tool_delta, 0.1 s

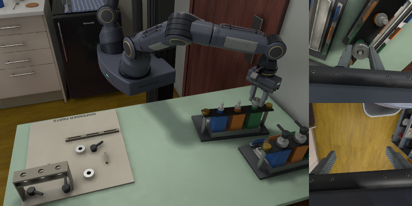R -460 470 1425, 0 100 0, 47 0 -88, 110. L 397 620 804, 0 100 0, -63 0 78, 35. Base. Camera 775, 0 62 78, 100 -1 0

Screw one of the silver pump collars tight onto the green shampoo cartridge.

R500500500500500500500 L500499499500500500496 B500500500
